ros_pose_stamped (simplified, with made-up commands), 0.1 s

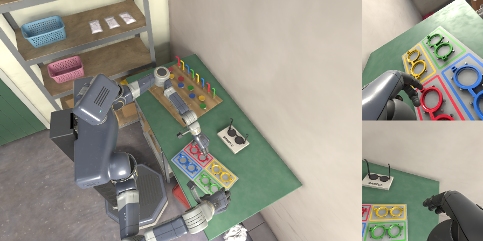R 421 -396 308, 1 39 -92, 100 6 3, 96, tips 15 -12 123, 21 106 124, 4 106 125, -13 107 122, -28 104 102. L 489 -71 60, -3 1 -100, -50 86 2, 66, tips 17 0 124, 19 -98 125, 5 -65 117, -10 -40 66, -22 -39 59. Base. Camera 228 -619 1274, 15 53 -83, 97 -26 0
right_pose: {position: {x: 0.4214, y: -0.3964, z: 0.3078}, orientation: {x: -0.669, y: -0.716, z: -0.148, w: 0.133}}
right_gripper: {position: 0.0960}
right_thumb: {thumb_x: 0.0149, thumb_y: -0.0120, thumb_z: 0.1231}
right_index: {index_x: 0.0211, index_y: 0.1056, index_z: 0.1242}
right_middle: {middle_x: 0.0040, middle_y: 0.1063, middle_z: 0.1253}
right_ring: {ring_x: -0.0125, ring_y: 0.1067, ring_z: 0.1216}
right_little: {little_x: -0.0282, little_y: 0.1044, little_z: 0.1022}
left_pose: {position: {x: 0.4886, y: -0.0709, z: 0.0601}, orientation: {x: 0.261, y: -0.965, z: -0.009, w: 0.014}}
left_gripper: {position: 0.0660}
left_thumb: {thumb_x: 0.0175, thumb_y: -0.0003, thumb_z: 0.1241}
left_index: {index_x: 0.0192, index_y: -0.0982, index_z: 0.1253}
left_middle: {middle_x: 0.0051, middle_y: -0.0646, middle_z: 0.1174}
left_ring: {ring_x: -0.0100, ring_y: -0.0399, ring_z: 0.0659}
left_little: {little_x: -0.0216, little_y: -0.0393, little_z: 0.0594}
base: {forward: 0.0000, left: 0.0000, turn_left: 0.000}

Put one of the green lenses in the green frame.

right_pose: {position: {x: 0.4214, y: -0.3966, z: 0.3078}, orientation: {x: -0.669, y: -0.716, z: -0.148, w: 0.133}}
left_gripper: {position: 0.0960}
left_thumb: {thumb_x: 0.0157, thumb_y: 0.0121, thumb_z: 0.1235}
left_index: {index_x: 0.0226, index_y: -0.1043, index_z: 0.1249}
left_middle: {middle_x: 0.0061, middle_y: -0.1024, middle_z: 0.1257}
left_ring: {ring_x: -0.0101, ring_y: -0.0400, ring_z: 0.0655}
left_little: {little_x: -0.0212, little_y: -0.0398, little_z: 0.0588}
